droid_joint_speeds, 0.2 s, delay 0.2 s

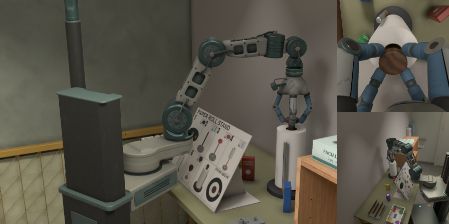R joints 20 36 20 74 0 85 -82, 449 -399 287, 0 0 -100, 90 44 0, 44, tips 0 -32 157, 33 0 157, 0 31 158, -31 0 158. Torso joints 590. Base. Camera -1121 -1092 808, 75 60 -28, 62 -78 -3

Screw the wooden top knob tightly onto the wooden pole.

[-0.18, 0.22, 0.07, -0.06, 0.10, -0.01, 1.79, 0.84, 0.000, 0.106, -0.053, -0.145, 0.000, -0.085, 0.000, -0.151, -0.091, 0.150, 0.000, -0.091, 0.000, 0.000, 0.000, 0.00]
